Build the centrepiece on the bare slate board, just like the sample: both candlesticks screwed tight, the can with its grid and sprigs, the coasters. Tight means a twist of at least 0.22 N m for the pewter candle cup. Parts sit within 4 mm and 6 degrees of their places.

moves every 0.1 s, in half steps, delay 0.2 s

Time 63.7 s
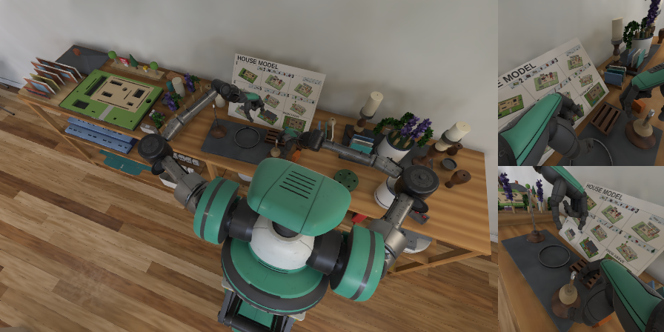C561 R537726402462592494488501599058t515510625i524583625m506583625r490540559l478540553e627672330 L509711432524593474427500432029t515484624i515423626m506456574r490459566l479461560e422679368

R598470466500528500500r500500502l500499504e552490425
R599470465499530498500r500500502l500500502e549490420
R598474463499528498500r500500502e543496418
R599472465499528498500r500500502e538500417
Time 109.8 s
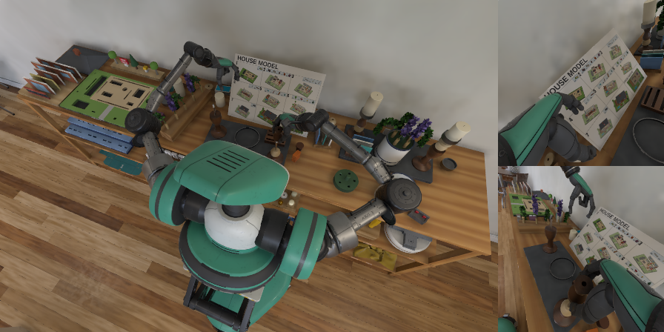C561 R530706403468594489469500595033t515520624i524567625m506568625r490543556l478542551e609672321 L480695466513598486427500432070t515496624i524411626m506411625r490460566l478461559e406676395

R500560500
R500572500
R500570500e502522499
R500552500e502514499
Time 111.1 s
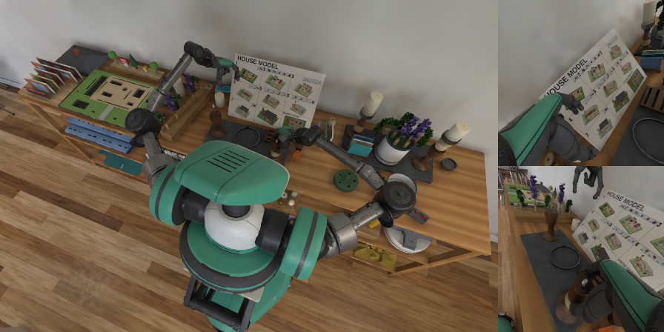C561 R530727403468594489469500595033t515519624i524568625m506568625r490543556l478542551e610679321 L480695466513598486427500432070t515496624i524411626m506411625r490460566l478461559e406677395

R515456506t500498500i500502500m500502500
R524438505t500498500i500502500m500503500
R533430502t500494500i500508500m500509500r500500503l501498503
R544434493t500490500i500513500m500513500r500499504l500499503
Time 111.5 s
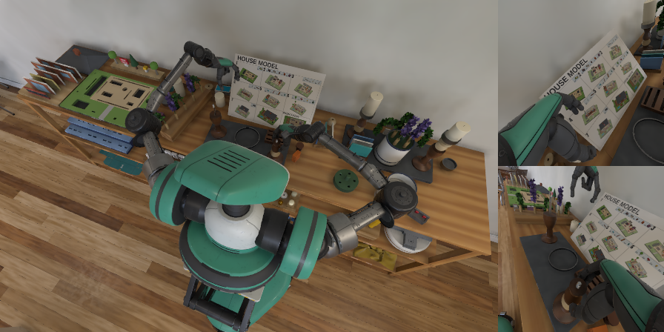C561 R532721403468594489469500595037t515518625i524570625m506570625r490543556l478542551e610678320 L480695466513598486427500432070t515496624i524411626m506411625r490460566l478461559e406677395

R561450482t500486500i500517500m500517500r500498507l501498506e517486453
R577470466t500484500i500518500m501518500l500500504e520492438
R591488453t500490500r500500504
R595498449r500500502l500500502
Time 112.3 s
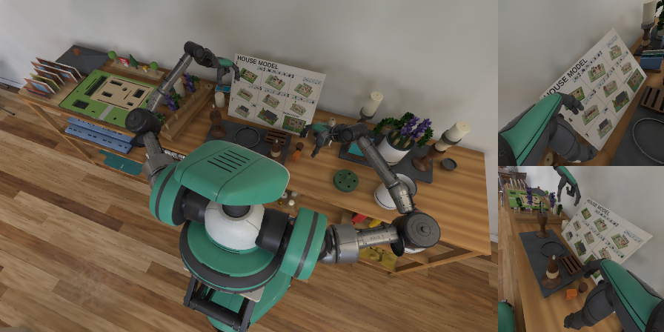C561 R562708391467594490469500595082t515498625i524595626m507595626r490541565l478540558e616677298 L480695466513598486427500432070t515496624i524411626m506411625r490460566l478461559e406676395

R519500489
Rl500499501
hold
hold
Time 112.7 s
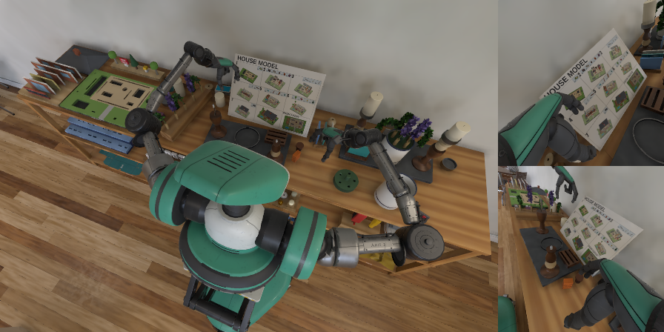C561 R569708387468594489469500595082t515498625i524595626m507595626r490541566l479540559e617678290 L480695466513598486427500432070t515496624i524411626m506411625r490460566l478461559e406676395

hold
R500500500 B500499500
B500495500
B501487500
B502477500
B503467500
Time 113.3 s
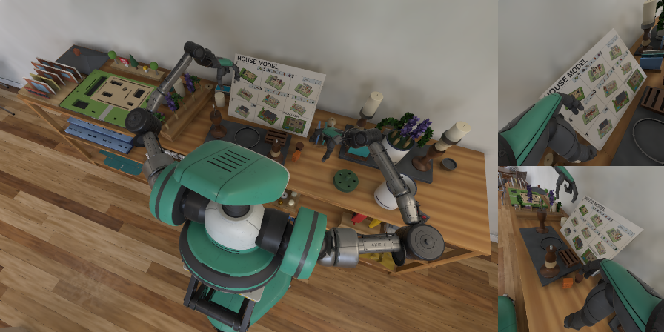C561 R569708387468594489469500595082t515498625i524595626m507595626r490541566l478539560e617678290 L480695466513598486427500432070t515496624i524411626m506411625r490460566l478461559e407676395

B504458501
B505450501
B505443501
B506438500
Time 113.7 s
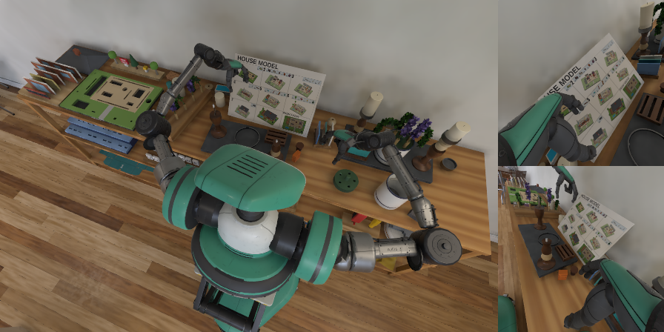C561 R581708383468594489469500595082t515498625i524595626m507595626r490541566l478539560e629678286 L492695462513598486427500432070t515496624i524411626m506411625r490460566l478461559e419676391

B506434501
B506431501
B506429501
B507429500
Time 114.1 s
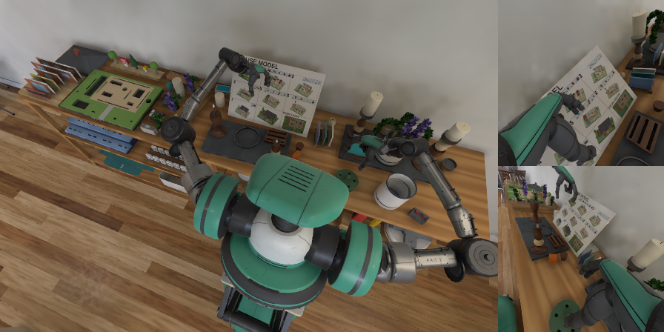C561 R606708376468594489468500595082t515498625i524595626m507595626r490541566l478539560e654678279 L516695455513598486427500432070t515496624i524411626m506411625r490460566l478461559e443676384

B507431501
B506434501
B505438501
B505443500
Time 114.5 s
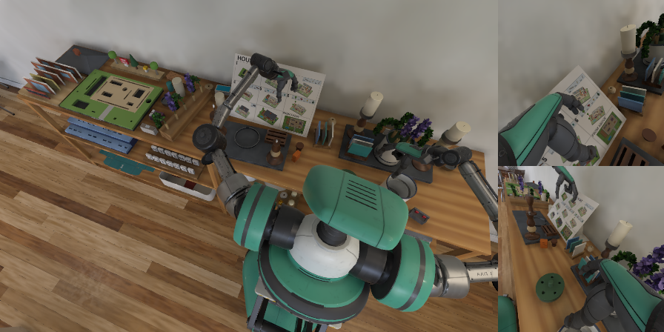C561 R634708368468594489468500595082t515498625i524595626m507595626r490541566l478539560e682678271 L545695446513598487427500431070t515496624i524411626m506411625r490460566l478461559e471676375

B505450500
B504458500
B503466501
B502475501
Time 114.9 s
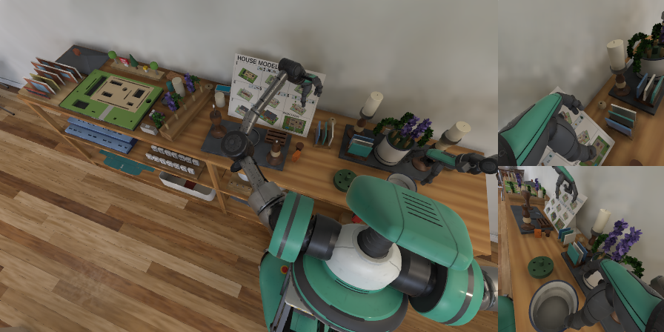C561 R657708361468594489468500595082t515498625i524595626m507595626r490541566l478539560e705678264 L568695439512598487427500431070t515496624i524411626m506411625r490460566l478461559e494676368

B501485500
hold
hold
hold
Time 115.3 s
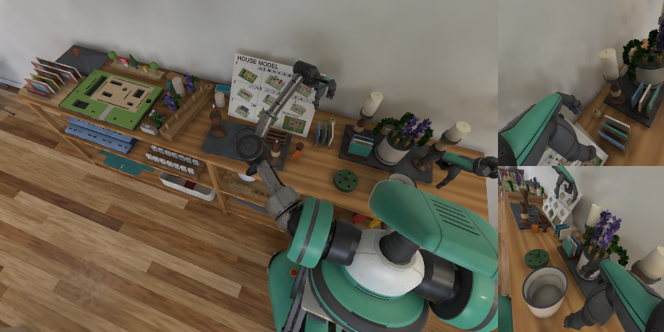C561 R668708358467594489468500595082t515498625i524595626m507595626r490541566l478539560e716678261 L579695436512598487427500431070t515496624i524411626m506411625r490460566l478461559e505676365

hold
hold
R515500498502502499500
R530498499501504497500
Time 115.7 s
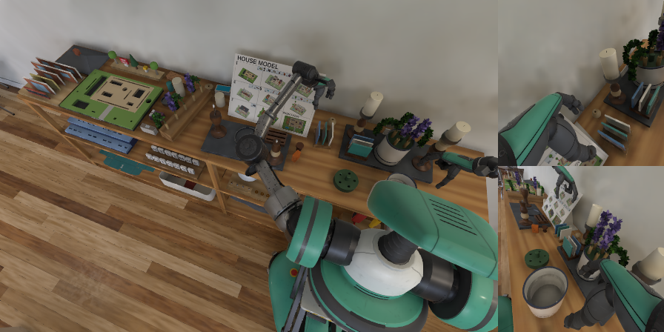C561 R667708358468594489468500595082t515498625i524595626m507595626r490541566l478539560e716678261 L578695436513598486427500431070t515496624i524411626m506411625r490460566l478461559e504676365

R554498502501508493500
R576498501503510489500
R595500502505512488500
R605500503504514486500
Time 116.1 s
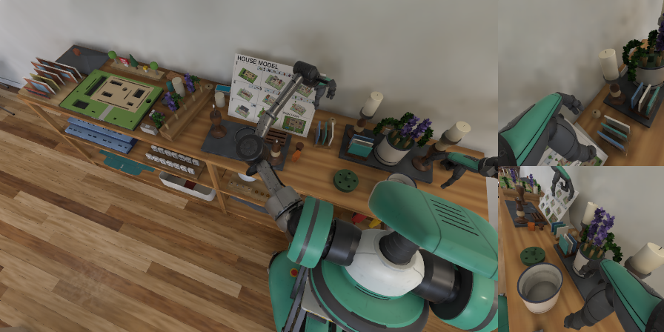C561 R674708358470595490471500596082t515498625i524595626m507595626r490541566l478539560e716678259 L578695436513598486427500431070t515496624i524411626m506411625r490460566l478461559e505676365

R606502509503516485500
R599506517503516485500
R584518535503514485500
R572530554501514486500e501498538
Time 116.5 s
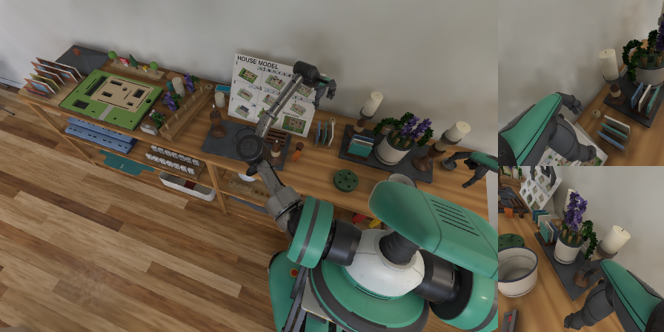C561 R695709359478597496480500598082t515498625i524595626m507595626r490541566l478539560e716678256 L578695436513598487427500431070t515496624i524411626m506411625r490460566l478461559e505676365

R559540572501516486500e499498556
R552544583503516485500e496502566
R545548585503514485500e492506571
R542552579501514486500e488508573
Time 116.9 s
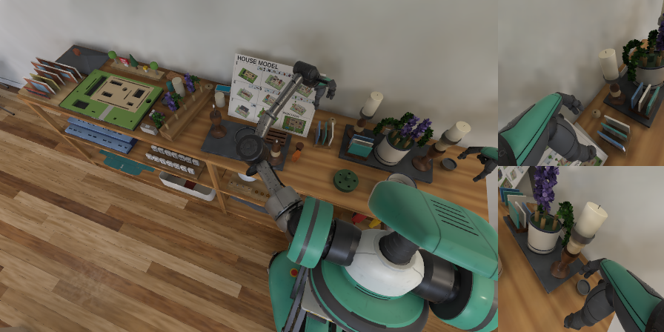C561 R712714369487599498491501600082t515498625i524595626m507595626r490541566l478539560e716678263 L578695436513598487427500431070t515496624i524411626m506411625r490460566l478461559e505677365

R535554565502512487500
R524552551501508490500
R512542530501504493500
R504528511
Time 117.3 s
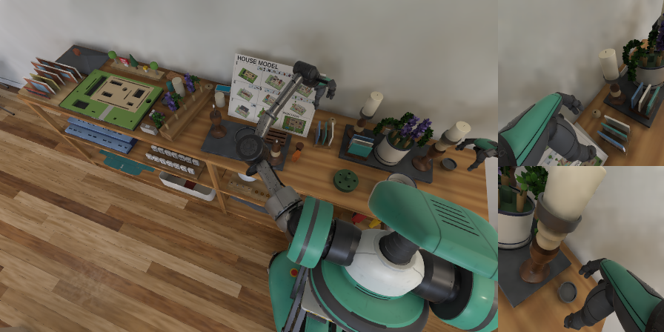C561 R721725385497600499501501600082t515498625i524595626m507595626r490541566l478539560e714680278 L578695436513598487427500431070t515496624i524411626m506411625r490460566l478461559e505677365

R499514503
hold
hold
hold
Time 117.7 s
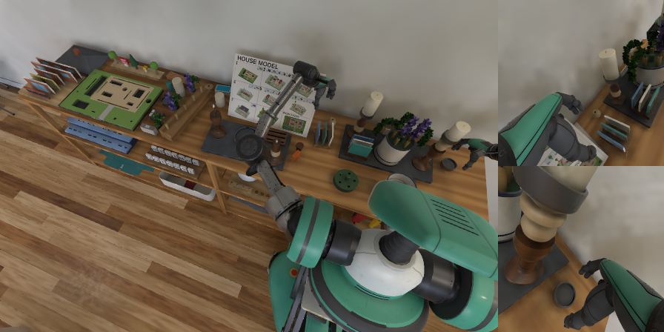C561 R723732388500600499502501600082t515498625i524595626m507595626r490541566l478539560e713682282 L578695436513598487427500431070t515496624i524411626m506411625r490460566l478461559e505676365

hold
hold
R497498499
hold
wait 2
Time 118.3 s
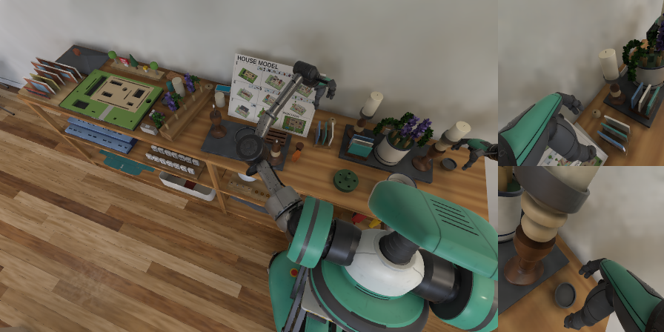C561 R723732389500600499502501600082t515498625i524595626m507595626r490541566l478539560e713682281 L578695436513598486427500431070t515496624i524411626m506411625r490460566l478461559e505676365

R498510501
R497522502
R496540505502502499500
R496550505
R497554502
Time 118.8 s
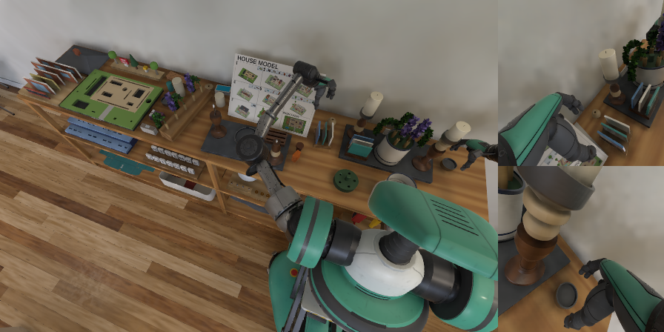C561 R722734389500600499502501600082t515498625i524595626m507595626r490541566l478539560e713683282 L578695436513598487427500431070t515496624i524411626m506411625r490460566l478461559e505676365

R500546500
R500534500
R500522500e499502503
R500510500e499496503
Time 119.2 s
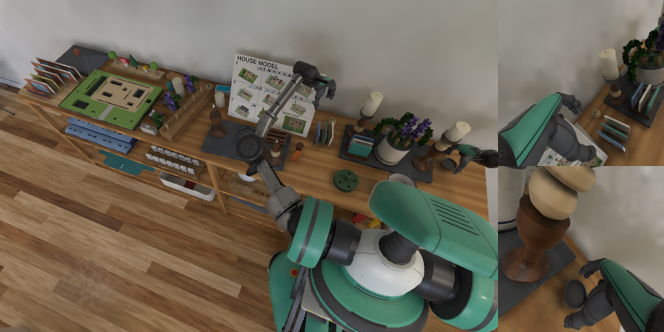C561 R722744390500600500503500600082t515498625i524595626m507595626r490541566l478539560e713687282 L578695436513598486427500431070t515496624i524411626m506411625r490460566l478461559e505676365

hold
hold
hold
Rt500501500i499498500m500498500 Lt500498500i500502500m500502500
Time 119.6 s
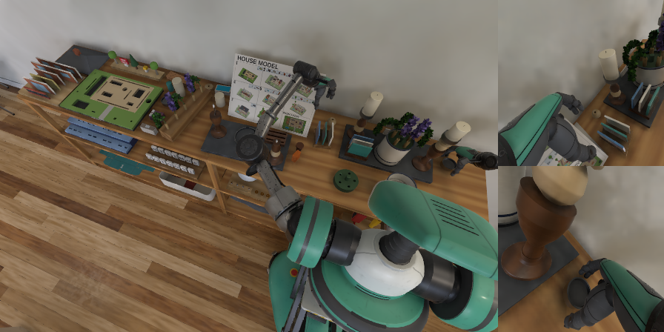C561 R722747390500600500503500600082t515498625i524595626m507595626r490541566l478539560e712687283 L578695436513598487427500431070t515496624i524411626m506411625r490460566l478461559e505676365

Rt500503500i499496500m500495500 Lt500496500
Ri500496500 Lt500498500
Rt500503500i500496500m500495500 Lt500496500i500502500m500502500
Rt500503500i500496500m500495500 Lt500501500i499500500m500500499
Ri500496500m500495500 Lt500501500i500499500m500499500
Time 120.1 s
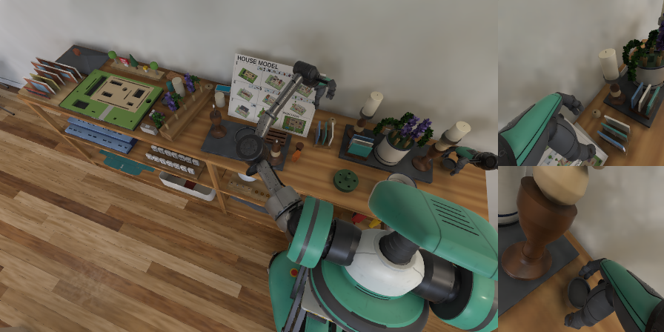C561 R722747390500600500503500600076t515500625i523591626m507591626r490541566l478539560e712687283 L578695436513598486427500431066t515493624i524413626m506413626r490460566l478461559e505676365

Rt500502500i500496500m500495500 Li500499500m500499500
Rt500502500i500495500m500495500
Ri500495500m500495500
Rt500502500i500495500m500495500
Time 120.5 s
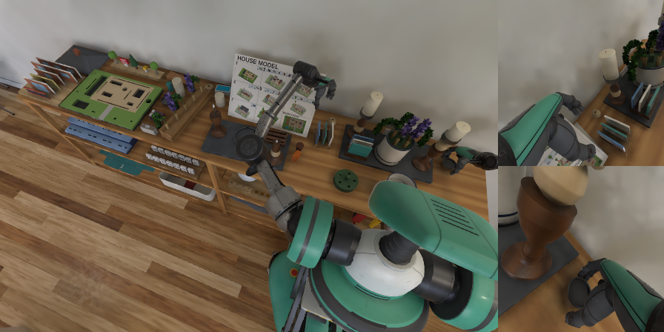C561 R722747390500600500503500600067t515503625i524586625m507585626r490541566l478539560e712687283 L578695436513598486427500431066t515494624i524413626m506412625r490460566l478461559e505676365

Rt500502500i500495500m500499500
Rt500502500i500495500
Rt500502500i500495500
Rt500503500i500495500
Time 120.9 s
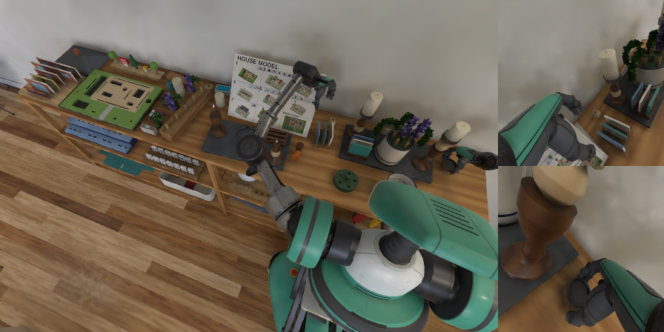C561 R722747390500600500503500600060t515505625i524581626m506581626r490541566l478539560e712687283 L578695436513598486427500431066t515494624i524413626m506412625r490460566l478461559e505676365

Rt500499500i500499500m500499500
Rt500505499i500497499m500496499r500500499l501500499
Rt500511500i499495499m500494499r500500497l501500497
Rt501514499i499493499m500493498
Rr500500497 L502498499
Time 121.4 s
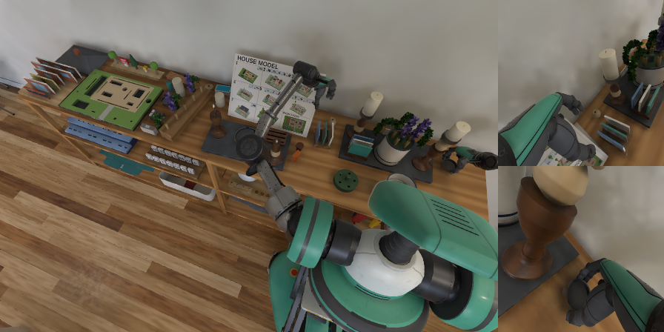C561 R722747390500600500503500600057t515506625i524578626m506580625r490541566l478539560e712687283 L578695436513598486427500431066t515494624i524413626m506412625r490460566l478461559e505676365

R500490500t501515499i499490499m500493499r500500497l501501497 L512500493
R499478498 L525500488501502502500
R496454493501498502500r500500497 L545508486505504504500
R494434485500494500500r500501497l500500498 L559516490507504505500
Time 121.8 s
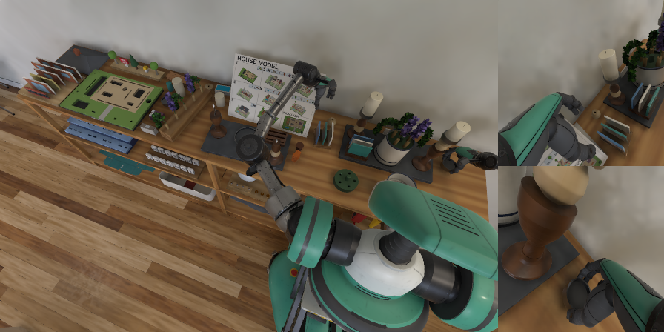C561 R722747390500600500503500600054t515509624i524577625m506578625r490540562l479539556e712687283 L579695436513598487427500431066t515494624i524413626m506412625r490460566l478461559e505676365

R489416476500486500500 L563536506508504507500
R482406469500482500500r500501497l500500498 L558554522509504508500
R478400462500478500500 L550572540509504508500
R475396456498476501500e506470467 L544582553508506507500
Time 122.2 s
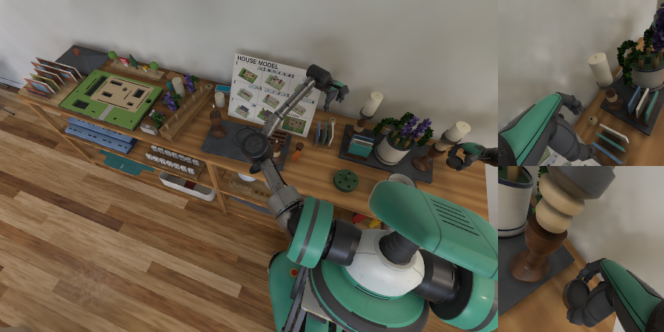C561 R720735387500600500498500600054t515508625i524577625m506577625r490541559l479540553e714683279 L590699435509599490425500433066t515494624i524413626m506412625r490460566l478461559e510677368

R474396455498474501500r500501498l500501499e505468472 L539584556508506507500
R474396455498474501500 L537584553510504506500e559520515
R476396454498474501500 L529580543509502504500
R476392454500474500500 L520568532506502503500
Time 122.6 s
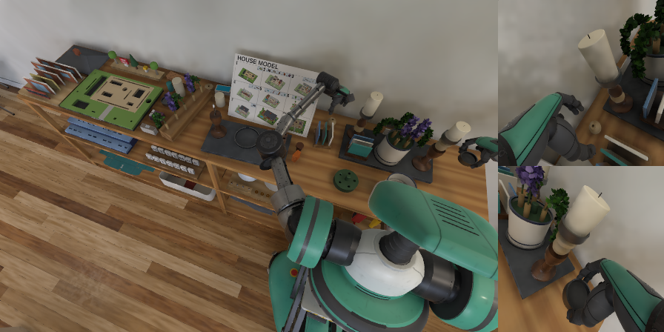C561 R716714379500600501482499598054t515508625i524577625m506577625r490542557l479540552e715677273 L599715445503600495423499437066t515494624i524413626m506412625r490460566l478461559e522682372

R475396452498474501500 L510552517504502503500
R473398456498474501500 L505532509
R466406460498474501500 L501516502
R454418464500476500500
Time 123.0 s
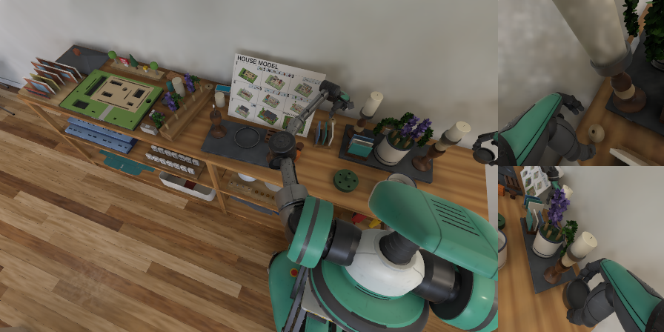C561 R711693369500600501464499593054t515508625i524577625m506577625r490542556l478541551e715673269 L604730452500600499421499438066t515494624i524413626m506412625r490460566l478461559e531686373

R437440474500476500500
R417462483498474501500 L498498501
R399482492498474501500e496488518
R391494497498476501500e496488518
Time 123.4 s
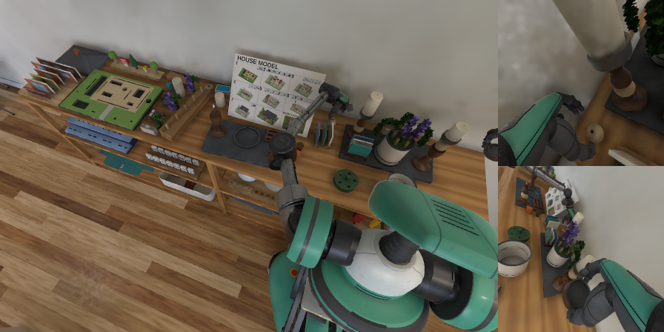C561 R702676362500600501448499586054t515508625i524577625m506577625r490542556l478541551e715669270 L605732452500600500421500438066t515494624i524413626m506412625r490460566l478461559e531687373

R393500498500478500500e494490522
R407500497500480500500e493494525
R433498499500484500500e494494522
R458498499498490501500
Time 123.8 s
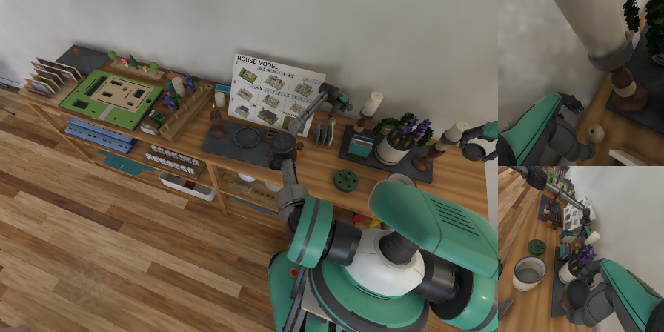C561 R680674361500600500434500575054t515508625i524577625m506577625r490542556l478541551e714667274 L604732452500600500421500438066t515494624i524413626m506412625r490460566l478461559e532687373

R478500498
R493500499501498502500
hold
hold
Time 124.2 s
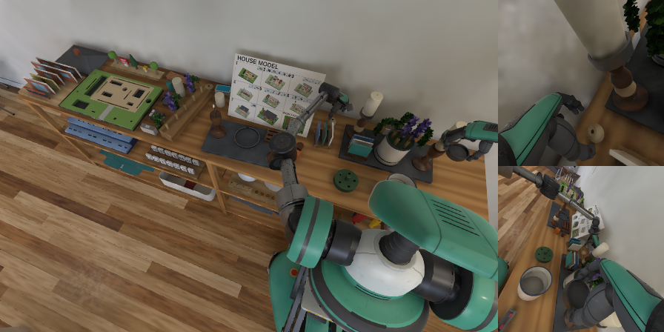C561 R670674361500600500428500570054t515508625i524577625m506577625r490542556l478541551e713666278 L604732452500600500421500438066t515494624i524413626m506412625r490460566l478461559e532687373

hold
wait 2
L497498499
hold
hold
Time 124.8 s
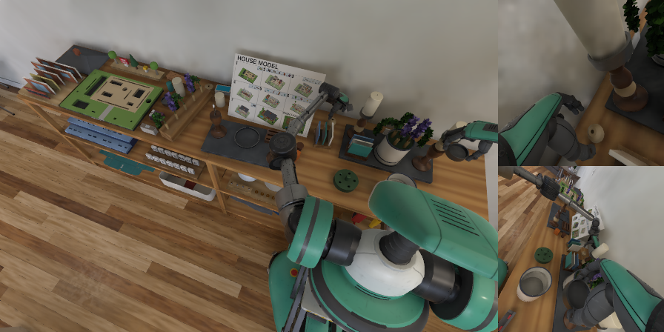C561 R670674361500600500428499569054t515508625i524577625m506577625r490542556l478541551e713666278 L604732452500600500421500438066t515494624i524413626m506412625r490460566l478461559e532687373

R499498498
hold
L500506500
L498516501
L497530502
L497544502503500501500
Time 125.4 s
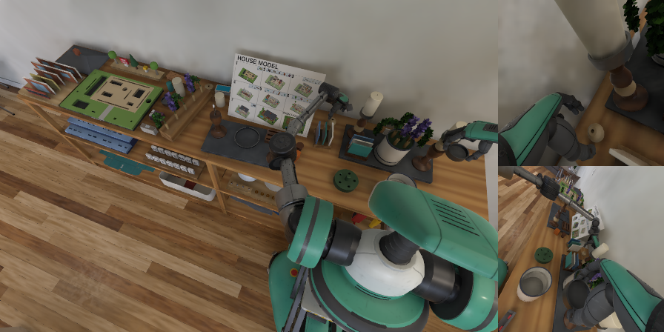C561 R670674361500600500428499569054t515508625i524577625m506577625r490542556l478541551e713666278 L604732452500600500421500438066t515494624i524413626m506412625r490460566l478461559e531687373

L498554501
L500552500
L500542500
L500528500
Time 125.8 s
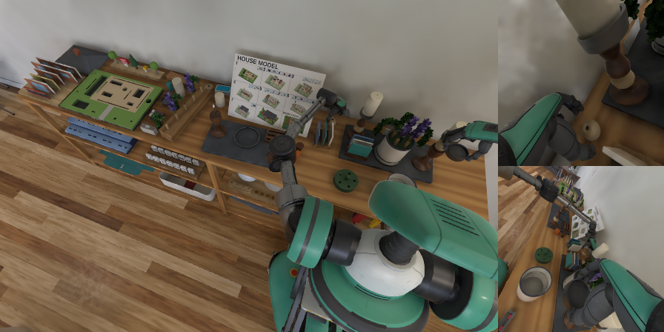C561 R670674361500600500428500569054t515508625i524577625m506577625r490542556l478541551e713666278 L604741453500600501421500438066t515494624i524413626m506412625r490460566l478461559e531691373

L500514500
L499506498
hold
hold
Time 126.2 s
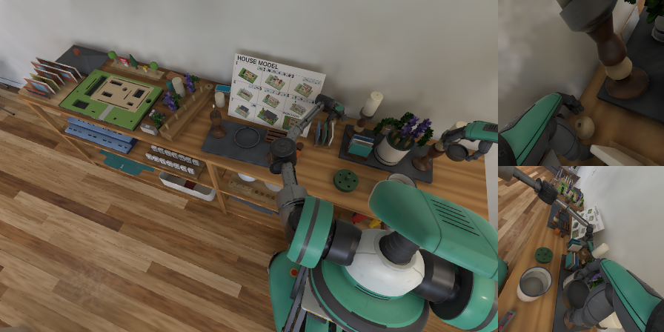C561 R670674361500600500428500569054t515508625i524577625m506577625r490542556l478541551e713666278 L604748453500600501422500438066t515494624i524413626m506412625r490460566l478461559e532694372

L500498500
Lt500495500i500505500m500505500
hold
Lm500505500
Lt500496500i500505500m500505500
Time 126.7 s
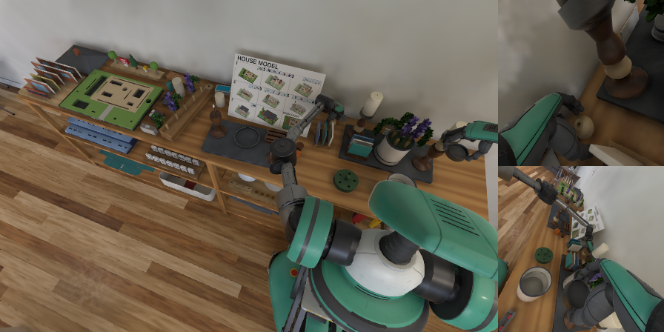C561 R670674361500600500428500569054t515508625i524577625m506577625r490542556l478541551e713666278 L604748453500600501422500438062t515492624i524415626m506415625r490460566l478461559e532694372

Lt500496500i500505500m500505500
Lt500496500i500505500m500505500
Lt500496500i500505500m500505500
Lt500496500i500505500m500505500
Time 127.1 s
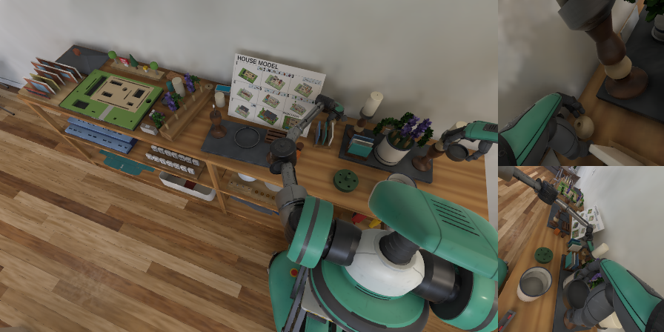C561 R670674361500600500428500569054t515508625i524577625m506577625r490542556l478541551e713666278 L604748453500600501422500438051t515487624i524421626m506421625r490460566l478461559e532694372

Lt500496500i500505500m500505500
Lt500496500i500505500m500505500
Lt500496500i500506500m500505500
Lt500501500i500506500m500500499
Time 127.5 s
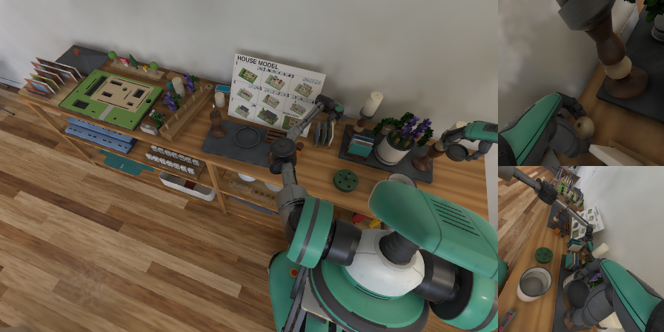C561 R670674361500600500428500569054t515508625i524577625m506577625r490542556l478541551e713666278 L604748453500600501422500438041t515483625i524427626m506427625r490460566l478461559e532694372

Lt500497499i500501499m500502499
Lt501490499i499502499m500504499r500500498l501500499
Lt501484498i499504499m500506499r500500497l501500497
Lt501488498m500505499
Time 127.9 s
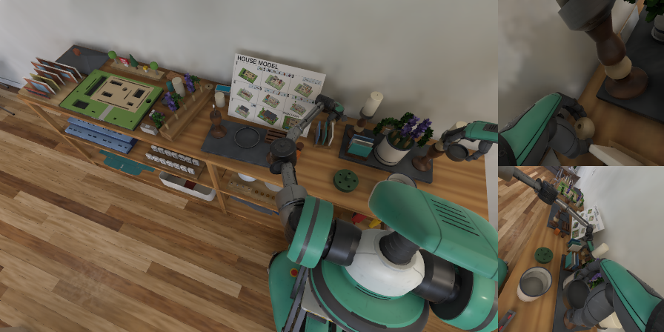C561 R670674361500600500428500569054t515508625i524577625m506577625r490542556l478541551e713666278 L604748453500600501422500438039t515483624i524430625m506429625r490460566l478461559e532694372

L500494500i500506499m500506498r500500497
L500486500r500500497l500500498
L499468498500502500500t500489498l500500498
L494446494500504500500t500488498r500500497l500499498e486474503
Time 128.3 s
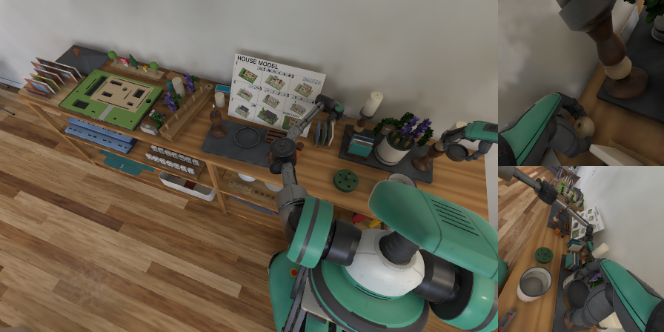C561 R670674361500600500428500569054t515508625i524577625m506577625r490542556l478541551e713666278 L604747453500600501422500438037t515481624i524430626m506429625r490460562l479460556e532694372

L491424489500512500500l501499498e481466504
L488408484500518500500i499506499m500507498r500499497l500499498e480464502
L485398478500524500500t501487498l500499498e482464501
L482392476498528501500t501485497i499507498m500508498r500499498l500500498e488462500
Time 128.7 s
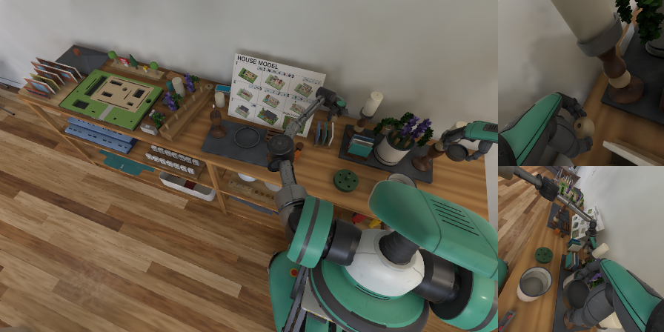C561 R670674361500600500428499569054t515508625i524577625m506577625r490542556l478541551e713666278 L603735451500600501418500443037t515481624i524430625m506429625r490460559l479460554e530689373

L479396471498532501500l500499498e490464499
L475400468499532498500r500499499e488466500
L470416459499532498500e476472495
L458440446498532501500
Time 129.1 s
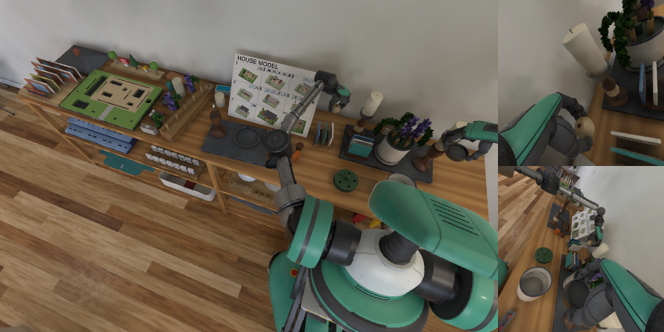C561 R670674361500600500428499569054t515508625i524577625m506577625r490542556l478541551e713666278 L599714446500600501408500461036t515481624i524430625m507429625r490459557l478459551e526682373

L447464431498532501500r499499499
L439484420498532501500
Rt502515499m500493498r499501500l500501500 L435496417498530501500
L440502422498528501500
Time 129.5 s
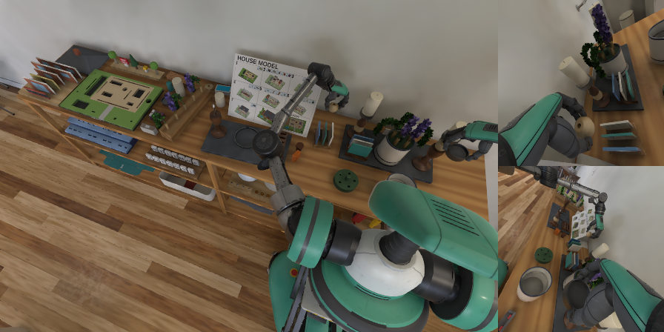C561 R670674361499600500428499569054t515508625i524577625m506577625r490542556l478541551e713666278 L590702434500600501402500483036t515481624i524430625m507429625r490458556l478458551e518679371

L452502435497522499500
L467502454497516499500e458498475
L481502474e475496484
L491500489498504501500
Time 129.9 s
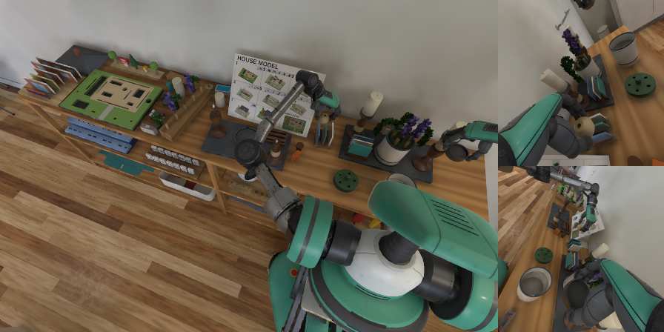C561 R669674361500600500428499569054t516508625i524577625m506577625r489543556l478542551e713666278 L578702420501600501400501501036t515481624i524430625m507429625r490458556l478458551e503682364

hold
L500500500
hold
Lt502485498r500499500
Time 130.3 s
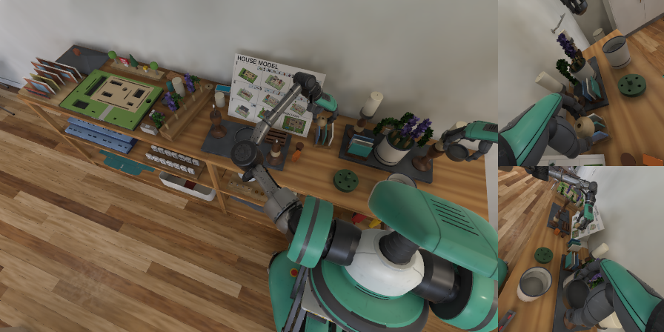C561 R670674361500600500428499569054t516508625i524577625m506577625r489543556l478542551e713666278 L576702417500600501400500504036t515481624i524430625m507429625r490458556l478458551e500681362

Rt499515499 B500501500
B500505500
B501512500
B502521500
B503530500
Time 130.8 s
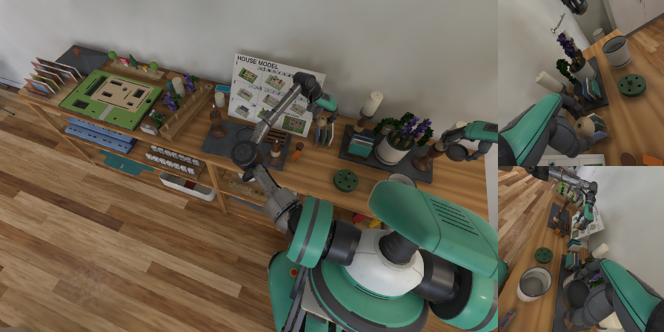C561 R669674361499600500428499569054t515508625i524577625m506577625r489543556l478542551e712666278 L576702418500600500400500503036t516481625i524430625m507429625r490457556l478458551e499681363

B503538501
B503545501
B504552501
B505558500
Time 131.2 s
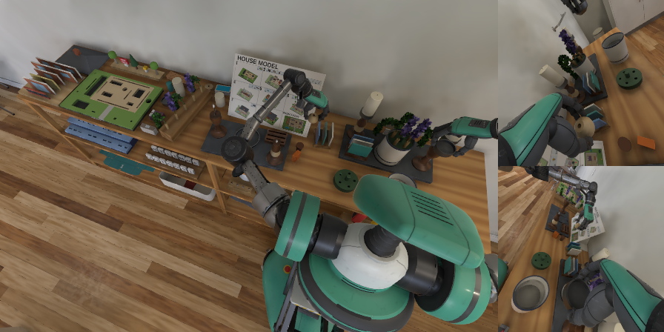C561 R659674367499600500428499569054t515508625i524577625m506577625r489543556l478542551e702666283 L566702423500600500400500503036t516481625i524430625m507429625r490457556l478458551e489681368

B505563500
B505566500
B506569501
B506570501
